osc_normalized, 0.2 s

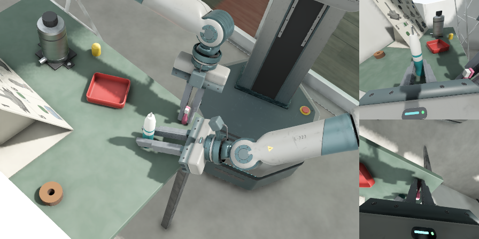R 545 -211 19, 34 1 -94, -4 100 0, 13. L 653 -280 30, 4 -93 -36, -100 -5 0, 26. Camera 1134 -122 933, -53 -9 -84, -37 92 13

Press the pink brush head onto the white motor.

[0.003, -0.003, 0.020, -0.004, -0.006, 0.000, 1.00, 0.000, 0.000, 0.000, 0.000, 0.000, 0.000, 1.00]
